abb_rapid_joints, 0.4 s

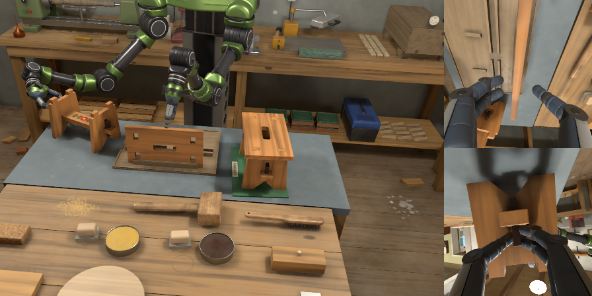R joints 41 43 72 70 -90 -166, 638 -431 991, 13 92 -38, -99 15 4, 5, tips 0 -14 144, 12 9 146, -12 9 145. L joints -6 62 82 -4 -102 -159, 743 129 1098, 5 -19 -98, 97 22 0, 47, tips 0 33 145, 12 -32 146, -12 -32 146. Torso joints 470. Base. Camera 1951 661 1882, -80 -21 -57, -28 96 4
T_ROB_R: MoveAbsJ [41.5,43.4,72.3,69.9,-90.1,-166.1], vmax, fine, tool0;
T_ROB_R: g_MoveTo 5.5;
T_ROB_R: Set_thumb [0.0,-13.5,144.2];
T_ROB_R: Set_index [11.5,8.9,145.6];
T_ROB_R: Set_middle [-11.5,9.2,145.0];
T_ROB_L: MoveAbsJ [-6.2,61.5,81.7,-3.9,-101.6,-159.0], vmax, fine, tool0;
T_ROB_L: g_MoveTo 47.2;
T_ROB_L: Set_thumb [0.0,32.6,144.9];
T_ROB_L: Set_index [11.5,-31.7,146.5];
T_ROB_L: Set_middle [-11.5,-31.6,146.3];
Set_torso [470.0];
Set_base [0.0,0.0,0.0];

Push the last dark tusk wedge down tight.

T_ROB_R: MoveAbsJ [41.4,43.4,72.5,69.5,-90.2,-166.0], vmax, fine, tool0;
T_ROB_R: g_MoveTo 0.0;
T_ROB_R: Set_thumb [0.0,-13.7,144.3];
T_ROB_L: MoveAbsJ [-6.6,59.2,82.2,-4.1,-99.9,-158.6], vmax, fine, tool0;
T_ROB_L: g_MoveTo 37.9;
T_ROB_L: Set_thumb [0.0,28.6,144.9];
T_ROB_L: Set_index [11.5,-26.7,146.5];
T_ROB_L: Set_middle [-11.5,-26.6,146.3];
